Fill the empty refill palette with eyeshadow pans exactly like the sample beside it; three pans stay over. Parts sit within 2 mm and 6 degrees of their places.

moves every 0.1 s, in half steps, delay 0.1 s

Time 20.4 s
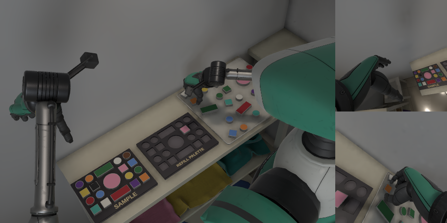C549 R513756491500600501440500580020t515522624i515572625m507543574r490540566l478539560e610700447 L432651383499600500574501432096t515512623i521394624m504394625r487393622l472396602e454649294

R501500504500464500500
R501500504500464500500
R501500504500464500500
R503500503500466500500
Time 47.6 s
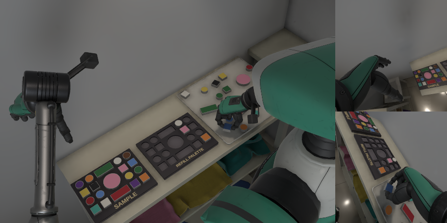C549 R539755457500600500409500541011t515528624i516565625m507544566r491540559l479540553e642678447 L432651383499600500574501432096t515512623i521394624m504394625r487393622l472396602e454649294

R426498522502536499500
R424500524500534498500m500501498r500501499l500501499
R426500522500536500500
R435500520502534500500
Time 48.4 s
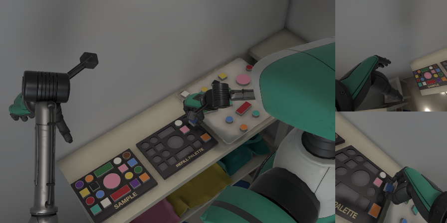C549 R512756465500600500439500579012t515528624i516565625m507545563r490543556l478542551e613706441 L432651383499600500574501432096t515512623i521394624m504394625r487393622l472396602e454649294

hold
hold
hold
R500500500
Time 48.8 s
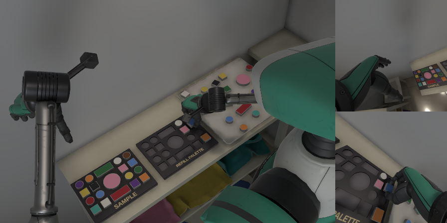C549 R510758465500600501443499582012t515528624i516565625m507545563r490544556l478542551e611708440 L432651383499600500574501432096t515512623i521394624m504394625r487393622l472396602e454649294

hold
R500500500
Rt503511498
hold
R502504500
R503510503500502500500
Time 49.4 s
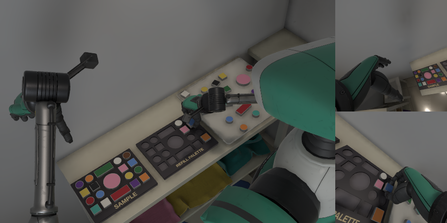C549 R510758465500600501443499582012t517528624i516566625m507545563r490544556l478542551e611708440 L432651383499600500574501432096t515512623i521394624m504394625r487393622l472396602e454649294

R503512503500504500500
R501508502500504500500t500510497i501490497
R500508500500504500500
R500508500
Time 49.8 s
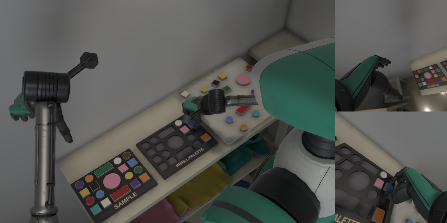C549 R511760466500600501445499583012t517528624i516565625m507545563r490544556l478542551e611708439 L432651383499600500574501432096t515512623i521394624m504394625r487393622l472396602e454649294

R500506500
hold
hold
hold
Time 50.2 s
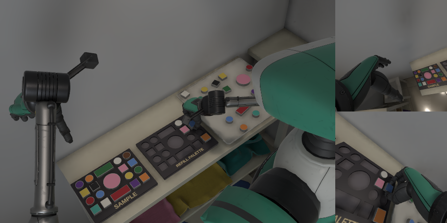C549 R511761466500600501446499584012t516528624i516565625m507545563r490544556l478542551e611709439 L432651383499600500574501432096t515512623i521394624m504394625r487393622l472396602e454649294

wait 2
R500500500500494500500
R502498499500490500500
hold
R502500500500498500500
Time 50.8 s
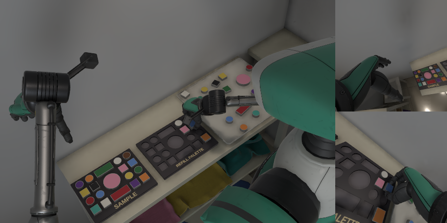C549 R511761466500600501442500582012t516528624i516565625m507545563r490544556l478542551e611708439 L432651383499600500574501432096t515512623i521394624m504394625r487393622l472396602e454649294

hold
R502502500
hold
hold
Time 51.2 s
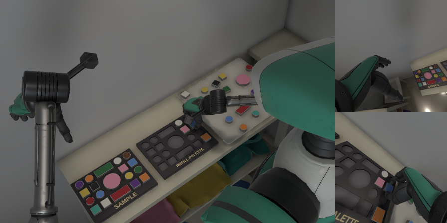C549 R511761466500600501442500581012t516528624i516565625m507545563r490544556l478542551e612708439 L432651383499600500574501432096t515512623i521394624m504394625r487393622l472396602e454649294

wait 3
Rt500509498i501491498
Rt500504499i501496499
Rt500499500i500501500
Rt500499500
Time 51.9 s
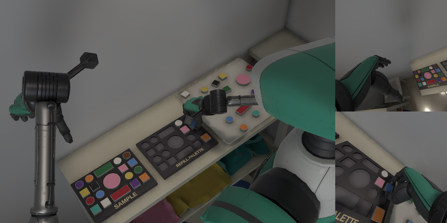C549 R511761466500600501442500581012t516528624i515566625m507545563r490544556l478542551e612708439 L432651383499600500574501432096t515512623i521394624m504394625r487393622l472396602e454649294

Rt500498500i500502500
hold
hold
hold
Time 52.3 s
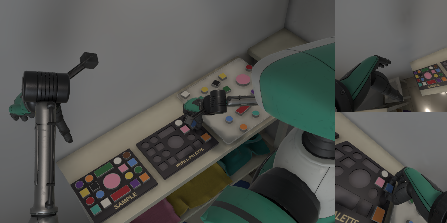C549 R511762466500600501442499581015t516526624i516568625m507545563r490544556l478542551e612708439 L432651383499600500574501432096t515512623i521394624m504394625r487393622l472396602e454649294

R500498500i500501500
R500492500
R500484500t500499500m500500501
R502476500500498500500m500499504r500499502l500499501
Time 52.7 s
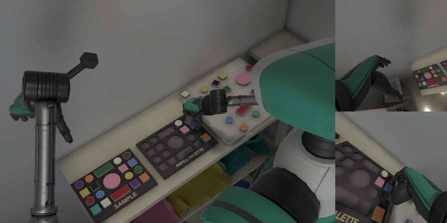C549 R512761466500600501442500581016t516526624i516569625m507545563r490544556l478542551e612708439 L432651383499600500574501432096t515512623i521394624m504394625r487393622l472396602e454649294

R506472501500496500500t500497500i500502500m500499507r500498506l501498505e509484515
R521474507500492500500t499497500m500498507r500498504l500498504
R540478514500488500500i499502500m499500506r500498507l501498504
R562486518498484500500m499500504l500499504
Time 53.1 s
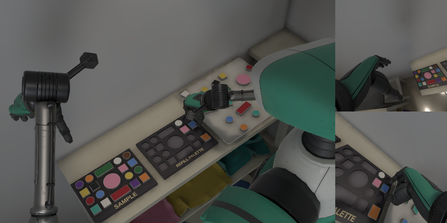C549 R513756467500600501439499579018t516523624i516570625m507543569r490542560l478540554e615705442 L432651383499600500574501432096t515512623i521394624m504394625r487393622l472396602e454649294

R581492523498482500500m500501503r500499505
R594498528500482500500m500500502
R600500530500482500500l501500502
R604500531498482500500
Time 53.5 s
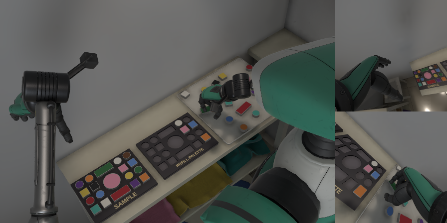C549 R530754472500600501430499571020t515522624i515571625m506544573r490540565l478539558e632693445 L432651383499600500574501432096t515512623i521394624m504394625r487393622l472396602e454649294

R604500531498482500500
R604500531498480500500
R604500531498480500500
R602500530498482500500
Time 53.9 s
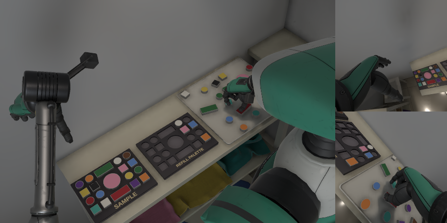C549 R552754478500600501420499560020t515522624i515571625m506543574r490540566l479539560e645666448 L432651383499600500574501432096t515512623i521394624m504394625r487393622l472396602e454649294

R598500529498482500500
R586502526498482500500
R569506520500484500500
R546514512500488500500
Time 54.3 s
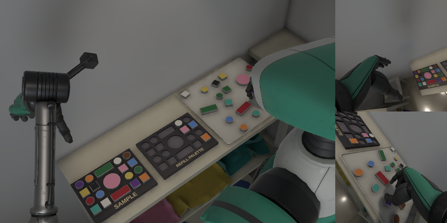C549 R572754485500600501413499549020t515522624i515571625m506543574r490540566l479539560e645644450 L432651383499600500574501432096t515512623i521394624m504394625r487393622l472396602e454649294

R525520506500492500500
R514518502
R504508501500498500500
hold
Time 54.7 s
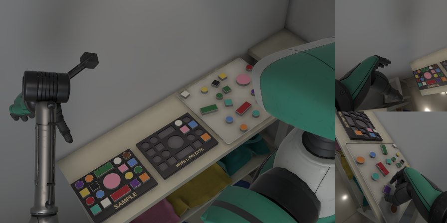C549 R579757487500600501410499543020t515522624i515571625m506543574r490540566l479539560e644643450 L432651383499600500574501432096t515512623i521394624m504394625r487393622l472396602e454649294

hold
hold
R499504504
R498510508500502500500
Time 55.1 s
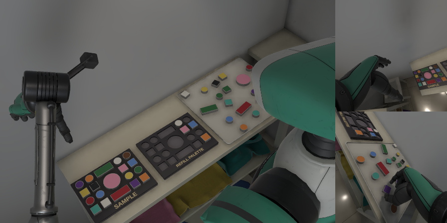C549 R579758487500600501410499543020t515522624i515571625m506543574r490540566l479539560e644643450 L432651383499600500574501432096t515512623i521394624m504394625r487393622l472396602e454649294

R499514506
R501514504
R500514502
R500514500t500502500i500499500
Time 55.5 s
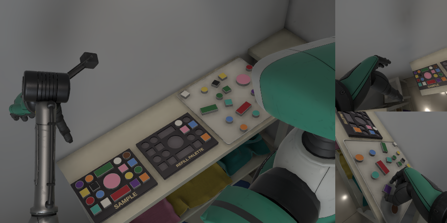C549 R579760488500600501410499544020t515522624i515571625m506543574r490540566l479539560e644646451 L432651383499600500574501432096t515512623i521394624m504394625r487393622l472396602e454649294

R500510500
Rt501506499i501494499m500500499r500500498l500501499
Rt500502500i500497500m500500501r499500500l500501500
R500500500t500502500i500498500m500501500
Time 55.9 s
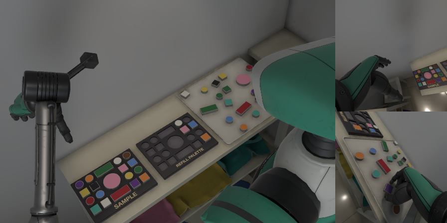C549 R579762488500600501410499544017t515525624i515570625m506543574r490540566l479539559e644648451 L432651383499600500574501432096t515512623i521394624m504394625r487393622l472396602e454649294

Rt499499501i499501501m500500501r500500501l500500501
Rt500503501i500497501
hold
Rt500505500i500494500
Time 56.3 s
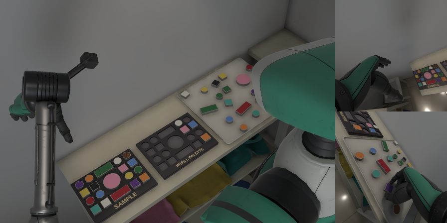C549 R579763488500600501410499544015t515526624i515569626m506543574r490540566l479540560e644648451 L432651383499600500574501432096t515512623i521394624m504394625r487393622l472396602e454649294

Rt500503499i500496499
Rt500507498i501492498m500500498r500500499l500500498
Rt501511497i502489497m500500497r500500497
Rt501513497i502489497m500500497l501500497
R498492500i502488497m500500497r500500497
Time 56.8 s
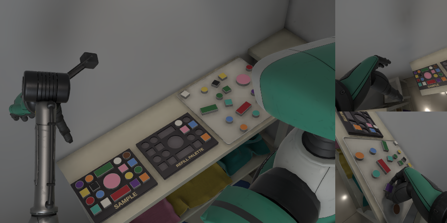C549 R579763488500600501410499544011t515528624i515566626m506543573r490540565l478539558e644648451 L432651383499600500574501432096t515512623i521394624m504394625r487393622l472396602e454649294

R498482500m500500497r500500497l501501498
R499472498500502500500m500500497r500500497l501500498
R493468494500504500500m500500497r500500497l500500498
R479470486500508500500
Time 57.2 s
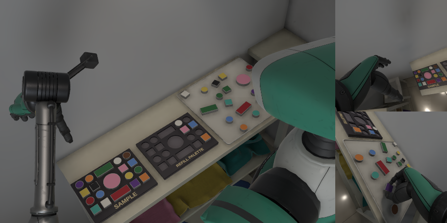C549 R578759488500600501410499544011t515529625i516566626m506543569r490540561l479540556e644645450 L432651383499600500574501432096t515512623i521394624m504394625r487393622l472396602e454649294

R463478476500512498500m500500497r500501497l500500498
R443486463500514500500
R429492455500516500500m500500497l500501498
R420496449500516500500
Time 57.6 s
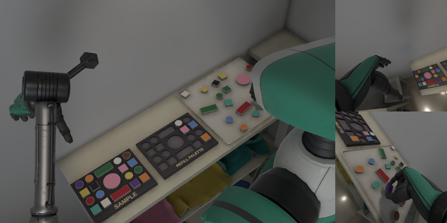C549 R571754483500600501414499551011t515529625i516566626m506543566r490541558l479540553e646646449 L432651383499600500574501432096t515512623i521394624m504394625r487393622l472396602e454649294

R417498446500516500500m500501498r499501499l500501498
R415498445500516500500
R413498447502516500500
R415498445502516500500t502512497m500501499r500501499l500501499
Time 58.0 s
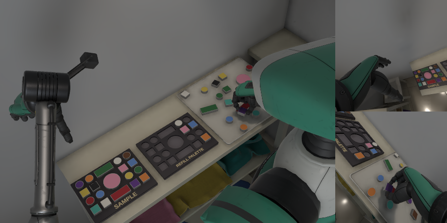C549 R553754472500600500421500561011t515529625i516566626m506544563r490541557l478541551e645662449 L432651383499600500574501432096t515512623i521394624m504394625r487393622l472396602e454649294

R414498447502518500500
R415498445500518500500
R415498445500516500500
R416498448502516500500
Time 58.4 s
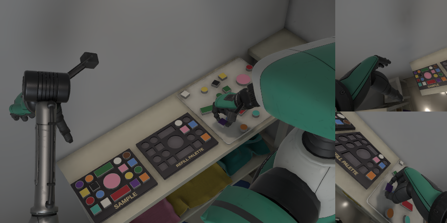C549 R535754460500600500429500571012t516529625i516566626m506545562r490542556l478542551e636686447 L432651383499600500574501432096t515512623i521394624m504394625r487393622l472396602e454649294

R422500449502516500500
R435506456500516500500
R449512466500514500500
R468516479500510500500
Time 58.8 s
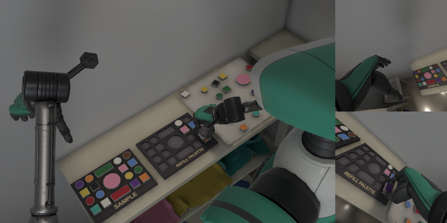C549 R518754449500600501438500579012t516529625i516566626m506545562r490542556l478542551e619704441 L432651383499600500574501432096t515512623i521394624m504394625r487393622l472396602e454649294

R485520488500506500500
R495514495
hold
R500500500
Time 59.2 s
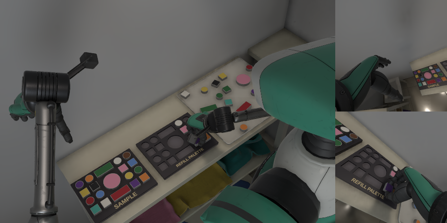C549 R513758446501600500443500582012t516529625i516566626m506545562r490542556l478542551e613709438 L432651383499600500574501432096t515512623i521394624m504394625r487393622l472396602e454649294

hold
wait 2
R504506501
R505512503500502500500
R503512503
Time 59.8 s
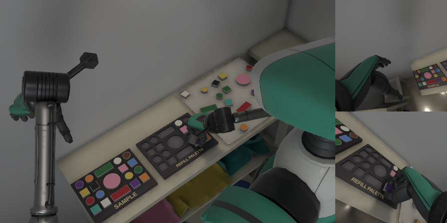C549 R514759446501600500443500582012t516529625i516566626m506545562r490542556l478542551e613709438 L432651383499600500574501432096t515512623i521394624m504394625r487393622l472396602e454649294

R500508500
R500508500
R500508500
hold
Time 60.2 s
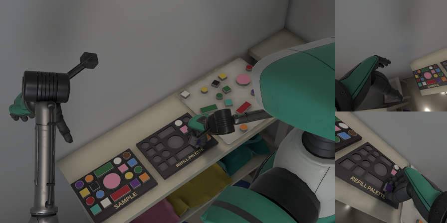C549 R514761446500600500443500582012t516529625i516566626m506545562r490542556l478542551e614709437 L432651383499600500574501432096t515512623i521394624m504394625r487393622l472396602e454649294

hold
hold
hold
hold
Rt500506499i500494499
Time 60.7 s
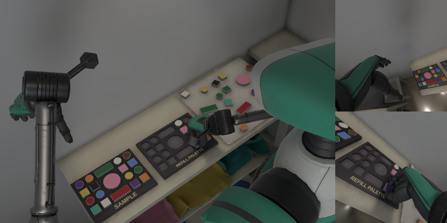C549 R514761446500600501443500582012t516529625i516566626m506545562r490542556l478542551e614709437 L432651383499600500574501432096t515512623i521394624m504394625r487393622l472396602e454649294

Rt499500500i500499500
R500498500t500499500i500501500
Rt500499500i500502500
R500490500t500498500i500502500
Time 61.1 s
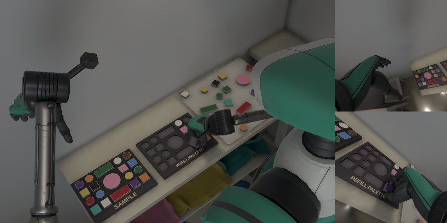C549 R514761446500600500443500582014t515527625i515567626m506545562r490542556l478542551e614709437 L432651383499600500574501432096t515512623i521394624m504394625r487393622l472396602e454649294

R500482502500502500500t500497500i500503500
R501474504t500497500
R502472509500504500500t500499500i500500499m500499505r500498503l500499501
R507476522500508500500t500497500i500502500m500499506r500498506l501498505e503488513
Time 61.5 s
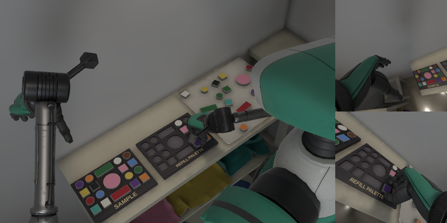C549 R514758446500600500444500583018t515525625i515570626m506545562r490542556l478542551e614709437 L432651383499600500574501432096t515512623i521394624m504394625r487393622l472396602e454649294

R513482538500512500500i500502500m500500506r500500505l500498504
R519488556500514500500m500500506r500500503l501498506
R523494570500516500500m500500505r500500502
R527498581500516500500m500499505r500500502l501500504
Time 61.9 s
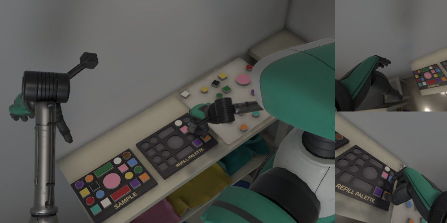C549 R516754454500600500451500587021t515522625i515572626m506544569r490541561l478540555e615706440 L432651383499600500574501432096t515512623i521394624m504394625r487393622l472396602e454649294

R526500583500516500500m500500502r500500502l500500502
R526500583502516500500m500500502r500500502
R525500579502516500500r500500502l500500501
R522504568500516498500r500500502e503486513
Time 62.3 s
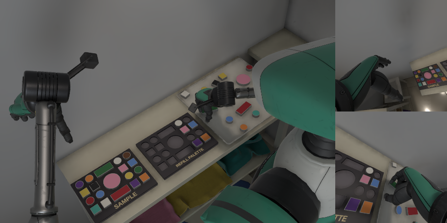C549 R522754472500600500462500592021t515522625i516572626m507544574r490541564l478539559e618703443 L432651383499600500574501432096t515512623i521394624m504394625r487393622l472396602e454649294

R516508552500514498500
R510516532500510500500
R506520516502506500500
R502514507
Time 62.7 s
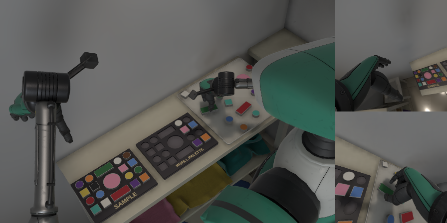C549 R526756483501600500471500596021t515522625i516572626m507544574r490541566l478539560e618701444 L432651383499600500574501432096t515512623i521394624m504394625r487393622l472396602e454649294

hold
R500500500500500500500
hold
hold
R502512499500502500500
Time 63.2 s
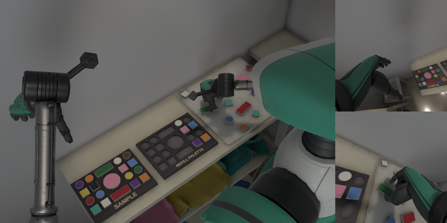C549 R526758484501600501472500596021t515522625i516572626m507544574r490541566l478539560e618702444 L432651383499600500574501432096t515512623i521394624m504394625r487393622l472396602e454649294

R504524499
R504524499500502500500
R502516499t500504500i500496500
R500510498t500506499i500494499m500500499l500500499
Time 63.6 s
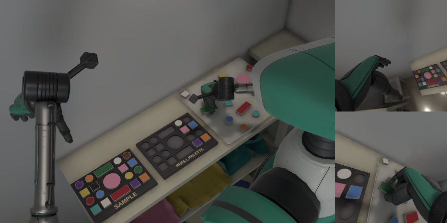C549 R527762484501600501474500596021t515522625i516572626m507544574r490541566l478539560e618703443 L432651383499600500574501432096t515512623i521394624m504394625r487393622l472396602e454649294

R500506500t500503500i500497500m499500500l501500500
hold
hold
Rt500503500i500497500
Rt500506500i500494500
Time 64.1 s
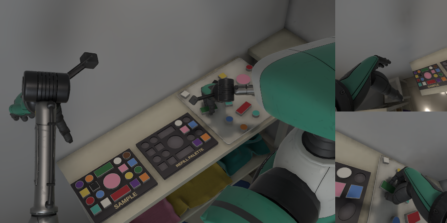C549 R527763484501600501474500597016t515525625i516569626m506544574r490541566l479539560e617703442 L432651383499600500574501432096t515512623i521394624m504394625r487393622l472396602e454649294

Ri500494500m501500500
Rt500503499i500496499
Rt501507497i501492497m500500498r500500498l500500498
Rt501511496i501489496m500500497r500500497
R500498500t501512497m500500497l500500497
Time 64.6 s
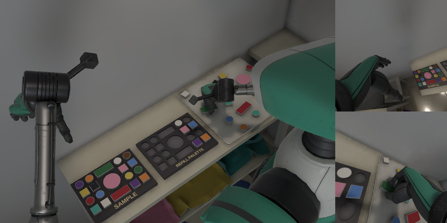C549 R527763484501600501474500597012t515527625i516566626m506544574r490541566l479539559e617703442 L432651383499600500574501432096t515512623i521394624m504394625r487393622l472396602e454649294

R500490500i501489497m500500497r500500497l501500497
R500480500m500500497r500500497
R497472497500498500500m500500497l501501498
R491468494500496500500m500500497r500500497l500500498
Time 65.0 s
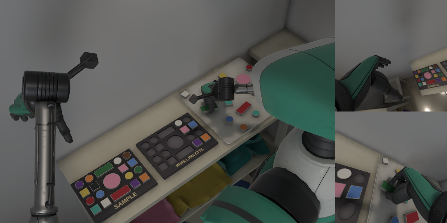C549 R527761484501600501474499597012t515528624i515565625m506544570r490541562l479539556e618703443 L432651383499600500574501432096t515512623i521394624m504394625r487393622l472396602e454649294

R478472488500492500500
R460478477500488500500m500500497r500500497l500500498
R441486464500484500500
R425492456500482500500m500500497r500501498l500501498
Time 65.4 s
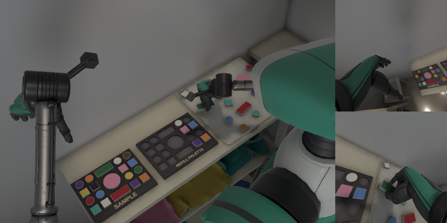C549 R522755481500600501468500595012t515528624i515565625m507544567r490540559l479539553e615703444 L432651383499600500574501432096t515512623i521394624m504394625r487393622l472396602e454649294

R415496451500482500500e436516494
R412498449500484502500e430512492
R414498449500484502500t500512497m500501498r499501499l500501499
R418500450500482500500
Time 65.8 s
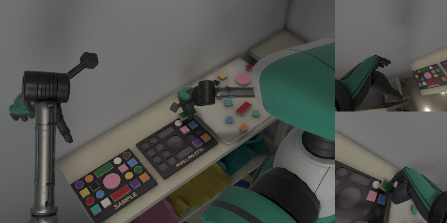C549 R505754471500600500456500590012t515528624i515565625m507544564r491541557l479540552e602706442 L432651383499600500574501432096t515512623i521394624m504394625r487393622l472396602e454649294

R430504457500484500500
R444508467501486502500r500501499l500501500
R466516479501488502500
R485520488500492500500
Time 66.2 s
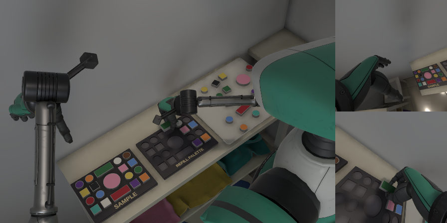C549 R489756462500600501446500584012t514528624i515565625m507545562r490542556l478541551e589708439 L432651383499600500574501432096t515512623i521394624m504394625r487393622l472396602e454648294

R495514495
hold
hold
hold
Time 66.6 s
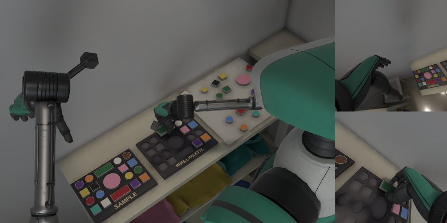C549 R487758460500600501443500582012t514528624i515565625m507545562r490543556l478542551e587708438 L432651383499600500574501432096t515512623i521394624m504394625r487393622l472396602e454648294

hold
R500508498500502500500
R500514498500504500500
R500514498500504500500
R500510498
